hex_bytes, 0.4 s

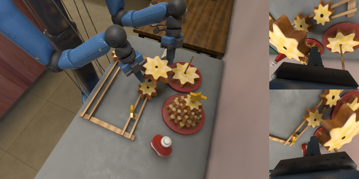R 16 519 338, 40 90 -18, 81 -24 54, 0. L 157 518 434, 1 90 -44, 80 26 54, 0. Base. Camera 712, -2 88 48, 100 3 0

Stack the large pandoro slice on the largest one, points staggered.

6D7BFF8EC76986E677FFF715B9E69D75E78568BFFF800800800
